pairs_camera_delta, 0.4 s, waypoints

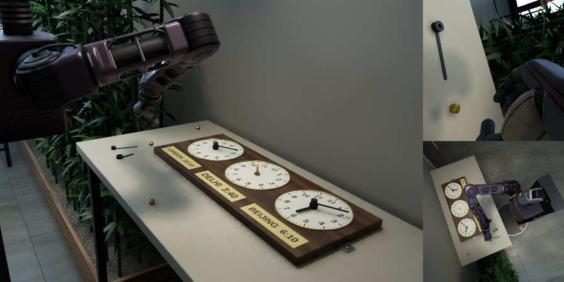R -190 -50 1224, 28 71 65, -75 -27 61, 13, tips 14 21 90, 14 57 91, 6 36 62, -8 33 56, -18 32 50. Base. Camera 474, 3 -93 -36

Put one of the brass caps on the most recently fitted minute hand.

position x=-13 y=+24 z=+22 rotation rx=+0.7 ry=-2.8 rz=-2.0 grip=+1 thumb thumb_x=+0 thumb_y=+0 thumb_z=+0 index index_x=+0 index_y=+0 index_z=+0 middle middle_x=+0 middle_y=+0 middle_z=+0 ring ring_x=+0 ring_y=+0 ring_z=+0 little little_x=+0 little_y=+0 little_z=-1
